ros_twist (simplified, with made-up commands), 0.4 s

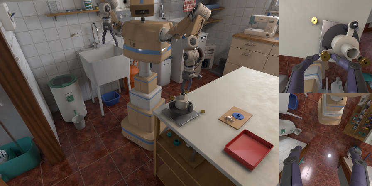R 337 -83 385, 0 0 -100, 0 100 0, 126, tips 0 -74 146, 0 74 147. L 300 535 150, 0 0 -100, 99 -14 0, 33, tips 0 25 146, 0 -24 147. Base. Camera 1150 822 702, -66 -52 -55, -60 80 -5

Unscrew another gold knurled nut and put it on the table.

right_twist: {linear: {x: 0.000, y: 0.000, z: 0.000}, angular: {x: 0.00, y: 0.00, z: 0.00}}
right_gripper: {position: 0.126}
right_thumb: {thumb_x: 0.000, thumb_y: 0.000, thumb_z: 0.000}
right_index: {index_x: 0.000, index_y: 0.000, index_z: 0.000}
left_twist: {linear: {x: -0.002, y: -0.001, z: 0.000}, angular: {x: 0.01, y: -0.01, z: -2.12}}
left_gripper: {position: 0.033}
left_thumb: {thumb_x: 0.000, thumb_y: 0.000, thumb_z: 0.000}
left_index: {index_x: 0.000, index_y: 0.000, index_z: 0.000}
cmd_vel: {linear: {x: 0.000, y: 0.000}, angular: {z: 0.000}}
